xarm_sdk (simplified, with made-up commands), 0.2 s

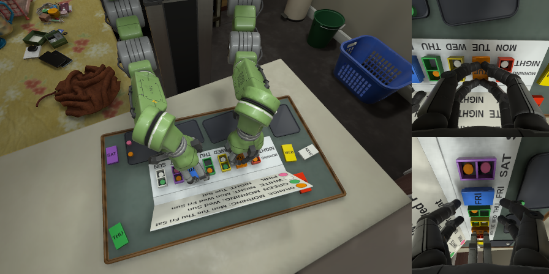R 565 -72 58, 0 32 -95, -100 -2 0, 70, tips 18 -43 147, 18 43 147, -18 42 146, -18 -42 146. L 566 64 48, 0 0 -100, -1 100 0, 0, tips 19 8 147, 18 -7 147, -18 -8 147, -18 7 147. Base. Camera 811 -107 666, -48 12 -87, 23 97 0
right.set_servo_cartesian([564.6, -72.2, 57.9, -179.8, 18.8, -88.8])
right.set_gripper_position(473)
right.move_thumb(18.4, -42.9, 146.7)
right.move_index(18.4, 43.3, 146.6)
right.move_middle(-18.4, 42.4, 146.4)
right.move_ring(-18.4, -42.4, 146.5)
left.set_servo_cartesian([565.7, 63.9, 48.0, -179.8, 0.3, -179.3])
left.set_gripper_position(0)
left.move_thumb(19.2, 7.5, 146.8)
left.move_index(18.4, -7.0, 146.8)
left.move_middle(-18.4, -7.8, 146.8)
left.move_ring(-18.4, 6.7, 146.8)
base.move(0.0, 0.0, 0.0)

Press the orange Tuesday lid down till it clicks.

right.set_servo_cartesian([568.1, -72.3, 56.0, -180.1, 18.9, -88.9])
right.set_gripper_position(471)
right.move_thumb(18.4, -43.5, 146.7)
right.move_middle(-18.4, 42.7, 146.4)
right.move_ring(-18.4, -42.7, 146.5)
left.set_servo_cartesian([563.3, 64.5, 37.3, -179.7, -0.4, -179.4])
left.move_thumb(18.2, -0.5, 142.8)
left.move_index(18.4, 4.0, 141.7)
left.move_middle(-18.4, 2.2, 141.7)
left.move_ring(-18.4, -5.3, 141.8)
base.move(0.2, -0.1, 0.0)
